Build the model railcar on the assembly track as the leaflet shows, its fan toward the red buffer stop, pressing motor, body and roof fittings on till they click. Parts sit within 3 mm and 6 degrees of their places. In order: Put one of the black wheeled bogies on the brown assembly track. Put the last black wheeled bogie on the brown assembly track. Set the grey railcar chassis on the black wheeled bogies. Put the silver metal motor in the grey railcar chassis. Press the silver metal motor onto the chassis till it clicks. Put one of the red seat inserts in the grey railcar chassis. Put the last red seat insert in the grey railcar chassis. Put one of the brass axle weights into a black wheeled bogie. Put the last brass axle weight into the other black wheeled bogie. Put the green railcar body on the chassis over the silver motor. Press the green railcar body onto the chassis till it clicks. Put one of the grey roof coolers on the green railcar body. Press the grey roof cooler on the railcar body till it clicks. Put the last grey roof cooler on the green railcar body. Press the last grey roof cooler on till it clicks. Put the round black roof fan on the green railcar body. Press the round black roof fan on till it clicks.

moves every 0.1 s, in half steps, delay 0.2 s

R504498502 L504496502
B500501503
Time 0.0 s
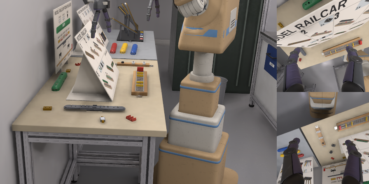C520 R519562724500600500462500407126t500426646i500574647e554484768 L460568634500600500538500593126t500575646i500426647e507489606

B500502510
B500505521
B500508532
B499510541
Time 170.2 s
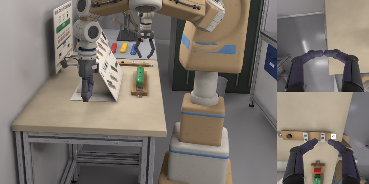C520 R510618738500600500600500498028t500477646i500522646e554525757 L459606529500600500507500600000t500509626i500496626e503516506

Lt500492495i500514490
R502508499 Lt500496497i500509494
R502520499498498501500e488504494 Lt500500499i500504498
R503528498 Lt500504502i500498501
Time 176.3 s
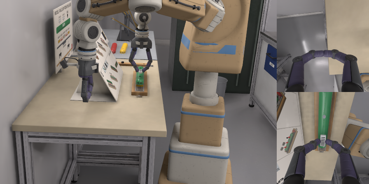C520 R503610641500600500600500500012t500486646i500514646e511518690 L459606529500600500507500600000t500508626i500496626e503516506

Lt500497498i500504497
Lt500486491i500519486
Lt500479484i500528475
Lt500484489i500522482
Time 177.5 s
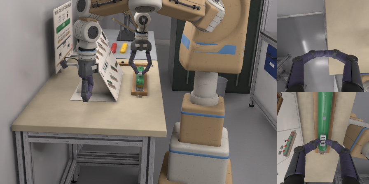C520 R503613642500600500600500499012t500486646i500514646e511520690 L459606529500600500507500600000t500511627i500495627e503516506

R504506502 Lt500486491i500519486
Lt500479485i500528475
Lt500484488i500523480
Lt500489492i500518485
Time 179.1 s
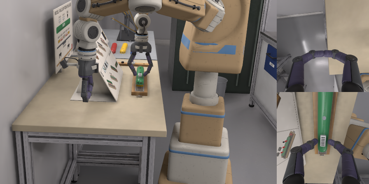C520 R503614642500600500600500499027t500478646i500521647e511521690 L459606529500600500507500600000t500508625i500496626e503516506

Lt500496497i500509494
Lt500500499i500504498
R502494503 Lt500504502i500498501
R502488503 Lt500506503i500494503
R502482503
R504482502 Lt500497498i500504497
R504486502 Lt500486491i500519486
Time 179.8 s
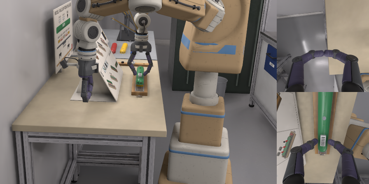C520 R503613642500600500600500499027t500478646i500521647e511521690 L459606529500600500507500600000t500511627i500495627e503516506

Lt500479484i500528475
Lt500484489i500522481
Lt500489493i500518486
Lt500492495i500514490
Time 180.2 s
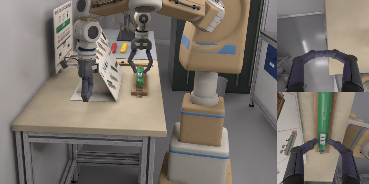C520 R503611642500600500600500499027t500478646i500521647e511519691 L459606529500600500507500600000t500507625i500496626e503516506

Rt500506500i500495500 Lt500496497i500509494
Lt500500499i500503498
Lt500504502i500498501
Rt500506500i500495500 Lt500506503i500494503
Rt500505500i500495500
Rt500505500i500495500 Lt500497498i500504497
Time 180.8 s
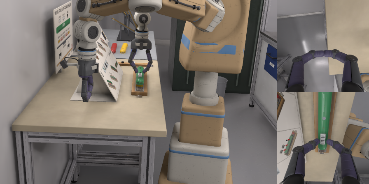C520 R503611642500600500600500499017t500484646i500517647e511519691 L459606529500600500507500600000t500509626i500496626e503516506

Rt500506500i500495500 Lt500486491i500519486
Rt500505500i500495500 Lt500479484i500528475
Rt500505500i500495500 Lt500484489i500522481
Rt500504500i500495500 Lt500488493i500518486
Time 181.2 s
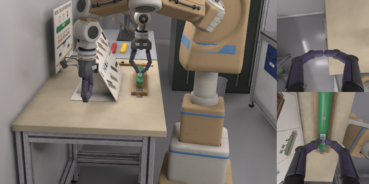C520 R503611642500600500600500499006t500490646i500512647e511519691 L459606529500600500507500600000t500509626i500496625e503516506

R502498503i500495500 Lt500492495i500514490
R502502503t500508496i500490495 Lt500496498i500509494
R504506502t500509496i500488495 Lt500500499i500504498
R504510502t500504498i500494497 Lt500504502i500498501
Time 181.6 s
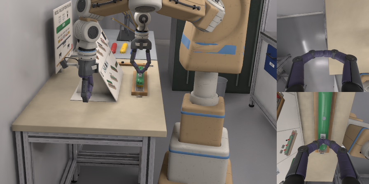C520 R503611642500600500600500499000t500494647i500508647e511519691 L459606529500600500507500600000t500507626i500496626e503516506

R504512502t500505498i500492497 Lt500506503i500494503
R504516502t500519489i500472483
R502518503t500531479i500457467 Lt500497498i500504497
R502518503t500535474i500452458 Lt500486491i500519486
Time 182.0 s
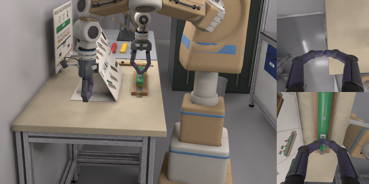C520 R503612642500600500600500499000t500495646i500507646e511520691 L459606529500600500507500600000t500511628i500495627e503516506

R505518503 Lt500479484i500528475
Rt500533475 Lt500484489i500523481
Lt500489493i500519486
Lt500492495i500514490
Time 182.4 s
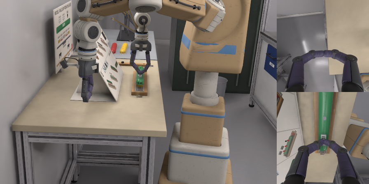C520 R503613642499600500600501499000t500497644i500506645e511520690 L459606529500600500507500600000t500507625i500496626e503516506

Ri500453460 Lt500496497i500509493
R505512503t500531477i500454462 Lt500500499i500503497
R505498503t500518488i500468479 Lt500504502i500497501
R505482503t500495498i500497496 Lt500506503i500494503
R505468509t500481502i500514501 Li500494503
R502462519t500482502i500516502 Lt500497498i500505497
R499472541i500515503 Lt500486491i500519486
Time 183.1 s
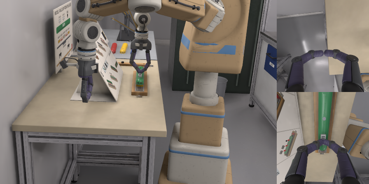C520 R503611643500600500600500499000t500493644i500506644e511520691 L458606529500600500507500600002t500512628i500493628e503516506

R498486568 Lt500479484i500528475
R493500595 Lt500484488i500522481
R493508613500502500500e519500592 Lt500488493i500518486
R493510620e529498597 Lt500492495i500514490
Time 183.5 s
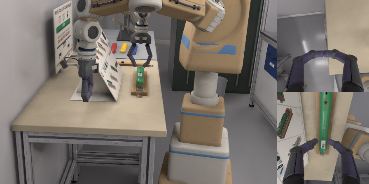C520 R502606653500600500600500499027t500477646i500521647e512516699 L459606529500600500507500600000t500508625i500496626e503516506

R493508623 Lt500496498i500509494
R492508621 Lt500500499i500503498
R490508623 Lt500504502i500498501
R491510624 Lt500506503i500494503
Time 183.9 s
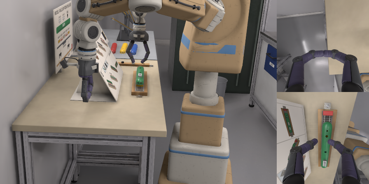C520 R500609678500600499600500498028t500477646i500521647e519516721 L459606529500600500507500600000t500508626i500496626e503516506

R492514626
R492516621e549512558 Lt500497498i500504497
R492520621e543510545 Lt500486491i500519486
R492520619 Lt500479484i500528475
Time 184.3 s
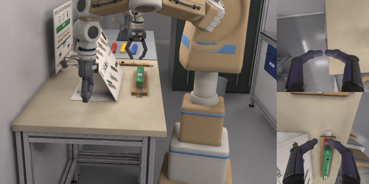C520 R498612704500600499600500498028t500477646i500521647e530518739 L459606529500600500507500600005t500513629i500492629e503516505

R493520613 Lt500484488i500522481
R495518593 Lt500488493i500518486
R495514571 Lt500492495i500514490
R496508547503500500500 Lt500496498i500509494
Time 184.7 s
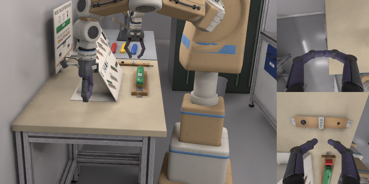C520 R496616729500600499600500498028t500477646i500521647e540521748 L459606529500600500507500600000t500507625i500496626e503516505

R498504530 Lt500500499i500504498
Lt500504502i500498501
R502498503 Lt500506503i500494503
hold
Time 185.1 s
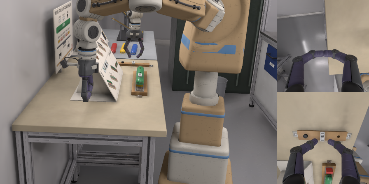C520 R495618738500600500600500498028t500477646i500521647e542523750 L459606529500600500507500600000t500509626i500496626e503516506

Lt500497498i500504497
Lt500486491i500519486
Lt500479484i500528475
R502498496 Lt500484488i500522481
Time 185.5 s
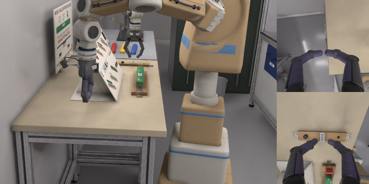C520 R495618738500600500600500498028t500477646i500521647e542523750 L459606529500600500507500600000t500511627i500494627e503516506

Lt500489493i500518486
Lt500492495i500514490
Lt500496498i500509494
Lt500500499i500503498
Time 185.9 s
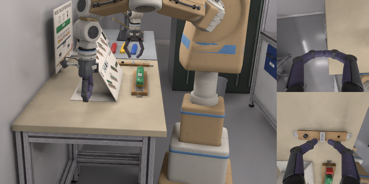C520 R495618737500600500600500498028t500477646i500521647e542523750 L459606529500600500507500600000t500507626i500496626e503516506

Lt500504502i500498501
R500508500 Lt500506503i500494503
R500520500
R501526502e492528499 Lt500497498i500504497
R501526502e496524501 Lt500486491i500519486
R503522500498498501500 Lt500479484i500528475
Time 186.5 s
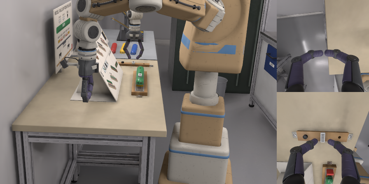C520 R495621737500600500600500498028t500477646i500521647e541524750 L459606529500600500507500600004t500513628i500492628e503516506

R503516500 Lt500484489i500522481
R502506499 Lt500488493i500518486
Lt500492495i500514490
Lt500496498i500509494
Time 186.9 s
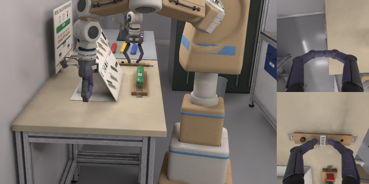C520 R495626738500600500600500499028t500477646i500521647e540528750 L459606529500600500507500600000t500507625i500496626e504516505

Ri500501500 Lt500500499i500504498
Rt500503500i500498500 Lt500504502i500498501
Rt500505500i500495500 Lt500506503i500494503
Rt500505500
Rt500506500i500495500 Lt500497498i500504497
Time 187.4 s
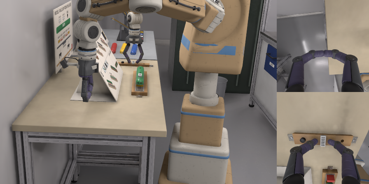C520 R495626738500600500600500499028t500478646i500522647e540528750 L459606529500600500507500600000t500509627i500496626e503516506

Rt500505500i500495500 Lt500486491i500519486
Rt500505500i500495500 Lt500479484i500528475
Rt500506500i500495500 Lt500484488i500523481
Rt500503500i500500499 Lt500489493i500519486
